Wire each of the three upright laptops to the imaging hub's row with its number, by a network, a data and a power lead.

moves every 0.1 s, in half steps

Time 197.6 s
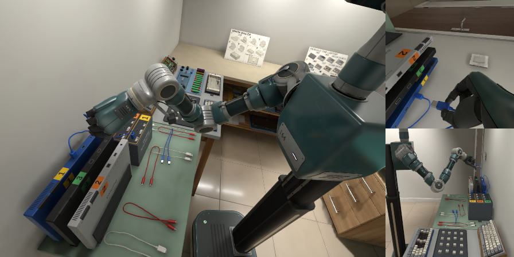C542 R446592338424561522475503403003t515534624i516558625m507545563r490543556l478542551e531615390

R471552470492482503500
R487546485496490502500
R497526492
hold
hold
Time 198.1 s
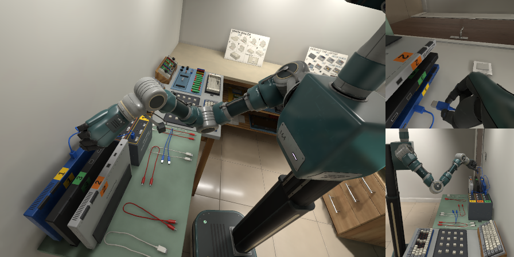C542 R441600334421560513484499401003t515534624i516558625m507545563r490543556l478542551e534617392

R502518498500500496500
R500538498499502492500
R500544498499502492500
R502540498499502492500
R502532498
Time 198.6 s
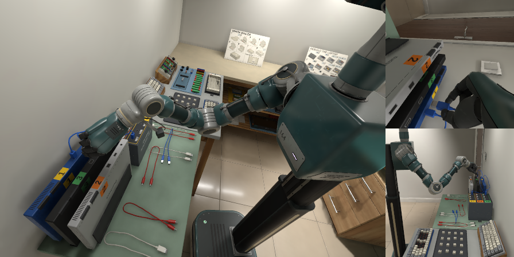C542 R441608334425565513483500402003t515534624i516558625m507545563r490543556l478542551e536618392

R502526498500500498500
R502520498
R504514498
hold
R502500498
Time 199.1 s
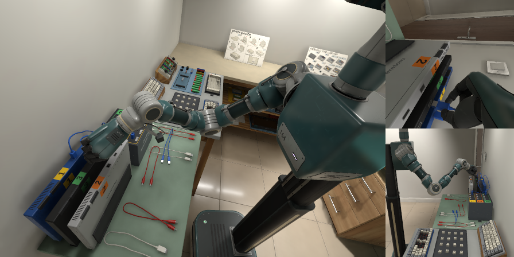C542 R441613334426566513482500402003t515534624i516558625m507545563r490543556l478542551e537620392

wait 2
R502500498
R502502498
R502504498
R504506498
R504506498
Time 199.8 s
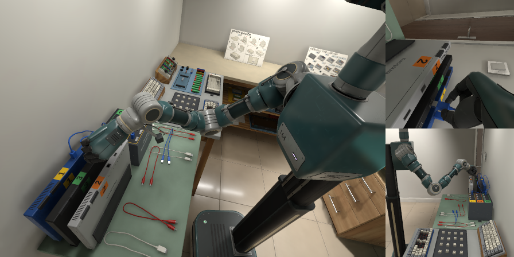C542 R441614334426566513483499402003t515534624i516558625m507545563r490543556l478542551e538620392

R502506498
R502506498
R502508498
hold
hold
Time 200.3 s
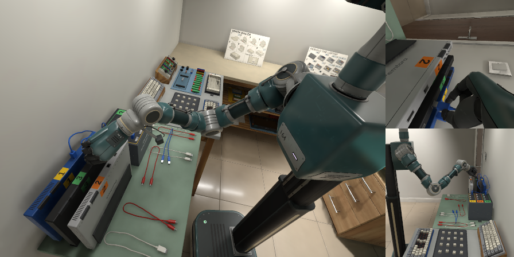C542 R441615334425565513483499402003t514534624i516558625m507545563r490543556l478542551e538621392

hold
hold
R502500500497500488500t504518494i503483494
R500500500494502476500t504516494i503484494
R496498498494502470500t504515495i503485495e466472497
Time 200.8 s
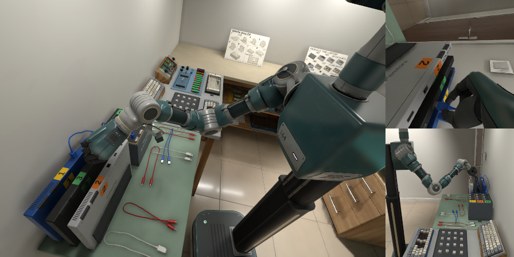C542 R441616334431571512482499402003t514534624i516559626m507545563r490543556l478542551e536619392

R496500498493502468500t503514496i502486495e462466505
R498500500491502469500t504513496
R498500500492502473500i502487495
R500500498497500482500t504513496
R502500498499500492500
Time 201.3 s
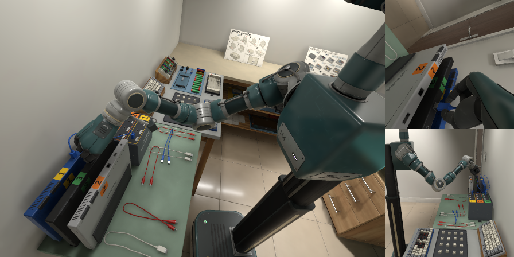C542 R440615334449586507480497402003t514534624i516559625m507545563r490543556l478542551e529612391

hold
R504502498t503512496i501488496
Rt504516495i502485495
R502504498498500500500t505526490i504475489m500500501r500500501l501499501
R502508500496502500500t506533485i506468484
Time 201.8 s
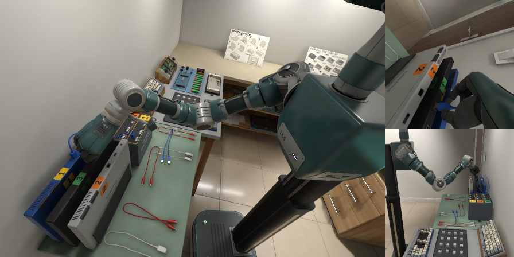C542 R440615334450586507480496402002t515535624i516559625m507545563r490543556l478542551e529612391

R502514500496506500500i506468483l501500500
R502520502498508500500i506467483r500501499l500501499
R498520504496506500500t507532485m500500499
R496522506494502500500i507468484
R499524508490498501500
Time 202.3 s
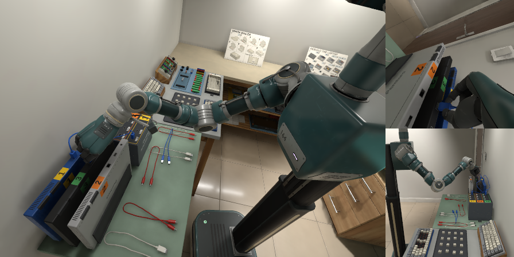C542 R440617334449586504477491403001t513536624i516559626m507545563r490543556l478542551e531614391

R501524510488496501500
R502524506496502498500
R504524500508510495500
R502524496516516495500t510529486i507466482
R500522496516514495500
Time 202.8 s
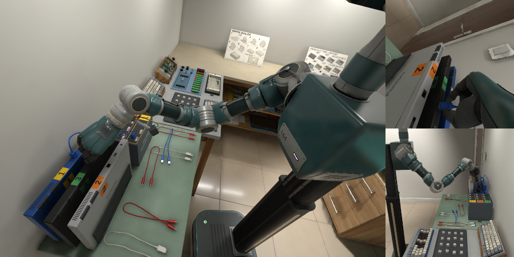C542 R440618334449586505473490404000t512537623i515560626m507545563r490543556l478542551e532616391

R498518502506502498500
R499516508496492498500
R499510508498488498500
R500504506502490498500
R500504504504494498500
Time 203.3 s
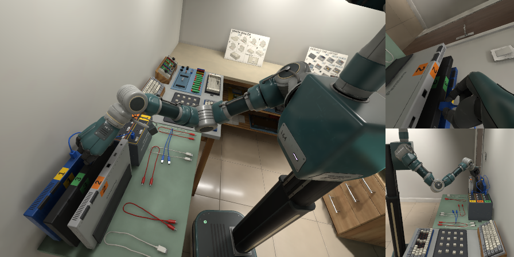C542 R440618334449586503478490403000t514537623i516560626m507545563r490543556l478542551e531615392

hold
R502506504
hold
Rt507522491i505473488
R502502500t502508498i501490497
R502496498t500499500i500501500
R506486498t500499500
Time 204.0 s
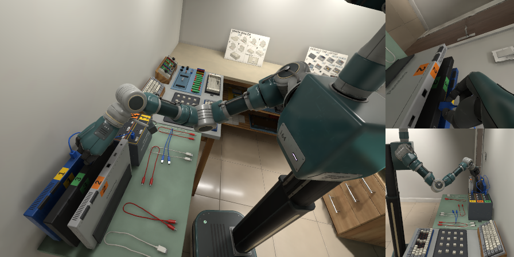C542 R440618334450587504478492403002t513536624i515562626m507545563r490543556l478542551e531614392

R514476497t500498500i500501500
R524462496t500498500i500501500
R532456497500502500500t500497500i500502499
R539460505496510494500t501497500i500502499m500499503r500498502l500499502
R545474514491518485500t501497500i500500499m500499504r500497504l500499503
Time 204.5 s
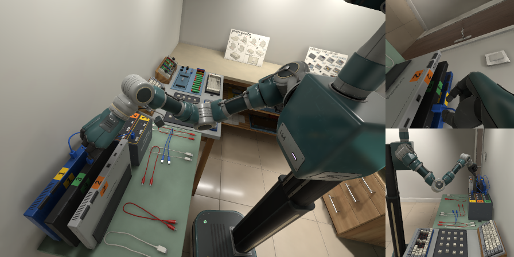C542 R446609335451587504475491404007t514533624i515565626m507545563r490543556l478542551e531614393

R548492524488522479500t501498501m500499508r500498507l501498505
R549506530486524479500t501498501l500499503
R547516534486526479500r500499503l501498503
R545522534486528477500m499500502r500500502l501498503
R543528537486528477500m499500502r500500502l501499503
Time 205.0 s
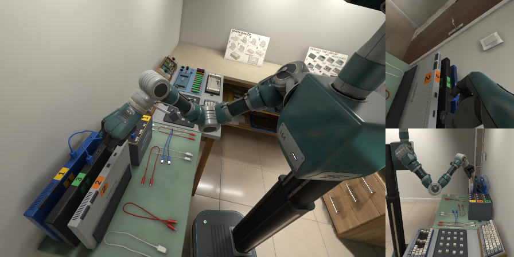C542 R459612343469595501452486413009t515530625i515564625m507544571r490540564l479539557e538619396

R541530539484526479500m500500502r500500502
R541532541482526479500m500500502
R541534541482526479500m500500502r500500501
R539536541484526481500e555530506
R538538543482526481500
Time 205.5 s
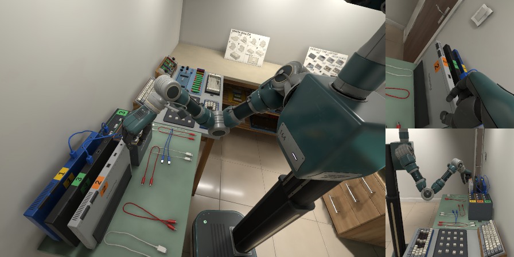C542 R470621354487599491430484430009t515530625i515564625m506543574r490540566l479539559e552627400

R538540543482526481500
R536540545480526482500
R536542545480526482500
R534544545481526484500
R532546546481526484500
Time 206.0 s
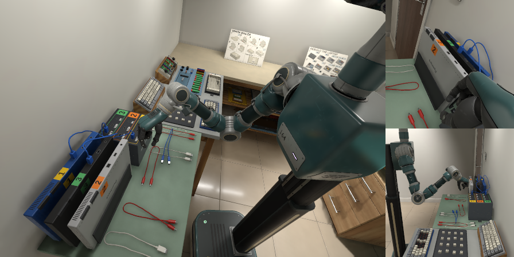C542 R480632365499597475414486452009t515530625i515564625m506543574r490540566l479539559e568633401

R530546546479526484500
R530548546479526486500e559514487
R528550546479526486500
R526552546477526488500
R524552546477526488500
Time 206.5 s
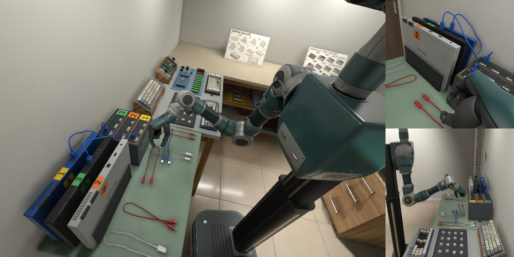C542 R487644377503589455403491476009t515530625i515564625m506543574r490540566l479539559e584637398

R524554544477526488500
R522556542477526490500e549498508
R519560539477526492500e547496508
R517560535479524492500e536498497
R514558523481520493500e526500498
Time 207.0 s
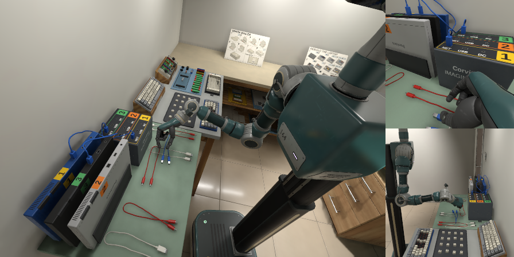C542 R492659388498577437400498500009t515530625i515564625m506543574r490540566l479539559e595637398

R509552511488514495500e523498508
R504532504494508498500e513496511
R502512500
hold
hold
hold
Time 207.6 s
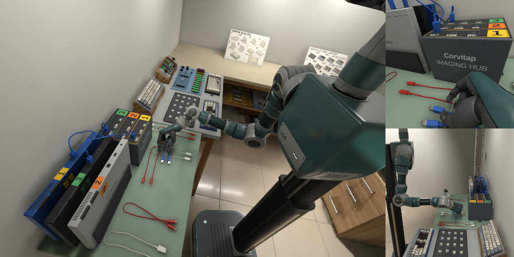C542 R492667389495573432400500507009t515530625i516564625m506543574r490540566l479539559e599636399

hold
hold
R500498500
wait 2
R502498498
hold
R501504490502500500500
R500512478504502500500
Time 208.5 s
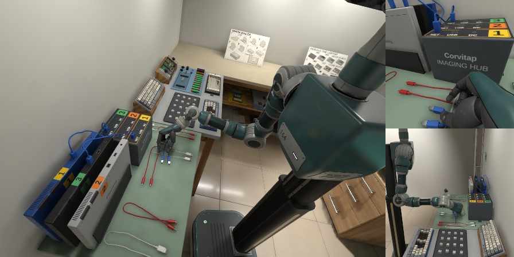C542 R492667388495574433400500507009t515530625i516564625m506543574r490540566l479539559e598637399

R500520472506502498500
R500522474508502497500e506500496
R501520482506502500500e507498507
R501518490e507496511
R504518494502500500500e505498510
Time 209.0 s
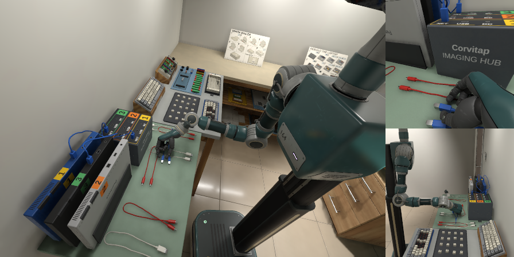C542 R492673384495577436400501509009t515530624i515564625m506543574r490540566l479539559e600637398

R502514496
R502510496
R502504498
hold
Rt498500500
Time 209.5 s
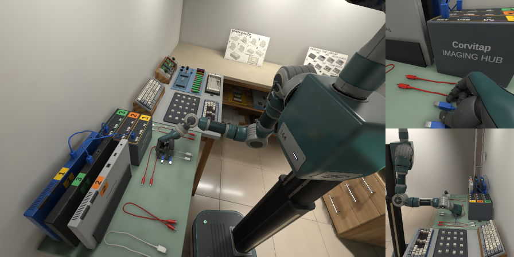C542 R492674384495577436400501509009t516530625i516564625m506543574r490540566l479539559e600637398

hold
Ri499499501
Rt499505500i500496500
R502502500i500495500
Rt499506500i500493500
